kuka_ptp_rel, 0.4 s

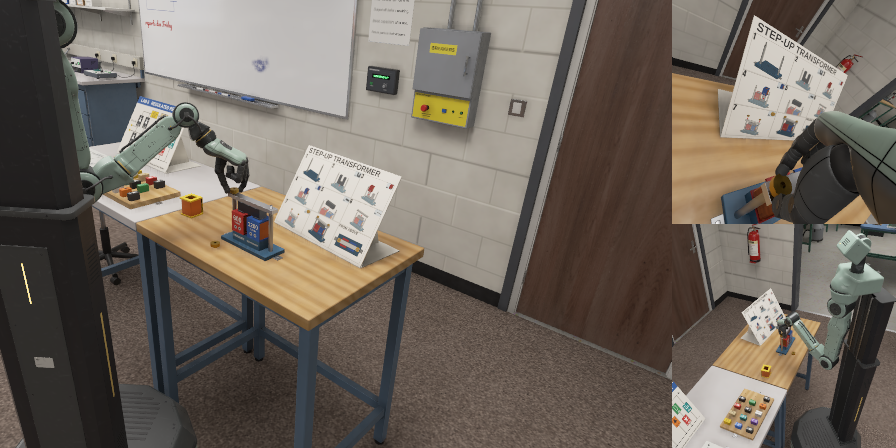R joints 57 -3 130 -17 -91 22, 278 -394 1054, 0 -5 -100, 8 -100 5, 10, tips 12 36 148, 24 75 150, 8 54 76, -14 51 67. Torso joints 796. Base. Camera -1127 -687 1569, 92 -2 -40, 1 -100 7

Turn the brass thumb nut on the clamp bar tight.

PTP_REL {A1 -0.65, A2 0.10, A3 -0.12, A4 -1.49, A5 -0.68, A6 2.30}
GRIP(0.0)
SET_thumb({thumb_x 2.7, thumb_y 0.2, thumb_z -1.1})
